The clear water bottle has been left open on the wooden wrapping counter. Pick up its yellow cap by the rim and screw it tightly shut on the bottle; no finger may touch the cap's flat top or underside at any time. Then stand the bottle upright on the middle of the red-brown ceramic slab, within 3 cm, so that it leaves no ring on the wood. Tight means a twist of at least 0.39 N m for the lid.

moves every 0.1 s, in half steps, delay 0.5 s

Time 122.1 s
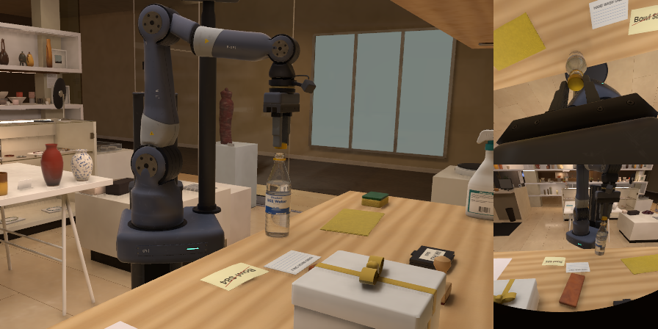C508 R518528540500600500449500414030e440452565

R496506503
R496506503
R497506501
R497506501
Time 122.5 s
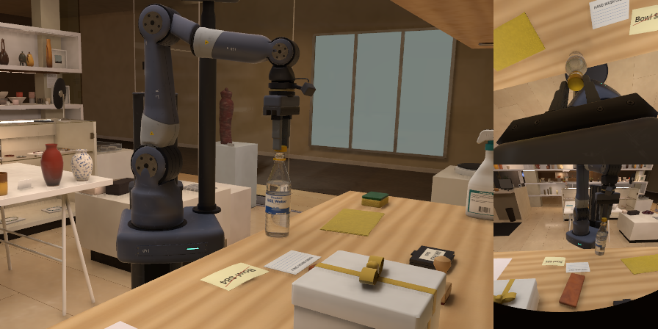C508 R518530540500600500449500414030e440452565

R497506501
R497506501
R498506499
R498498499
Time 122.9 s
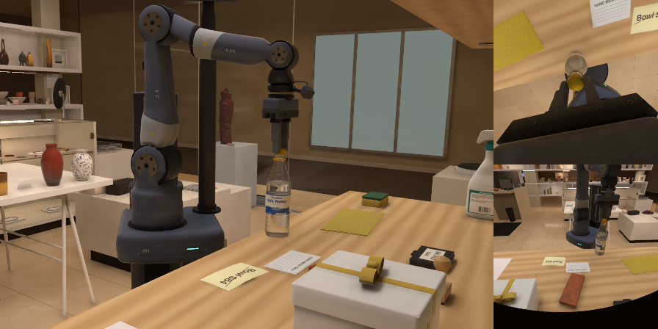C508 R518531540500600500449500414030e440452565

hold
hold
hold
hold
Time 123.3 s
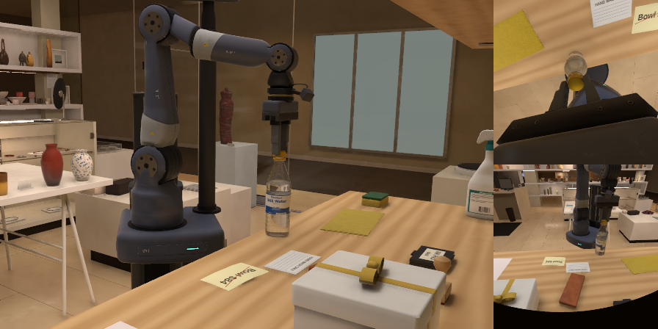C508 R518533540500600500449500414030e440452565

hold
R496504498
R496508498500508500500
R497510496500546500500
